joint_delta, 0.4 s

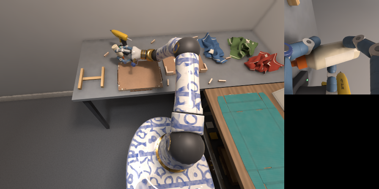R joints 13 67 18 79 86 68 -115, 665 231 107, 26 96 -6, 50 -8 86, 45, tips 0 -29 146, 25 15 146, -29 17 146. Torso joints 516. Base. Head -6 60. Camera 6 145 703, 49 -5 -87, -10 -100 0

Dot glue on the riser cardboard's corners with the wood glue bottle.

R570506448462443598540485t500503499i495501498m510496497
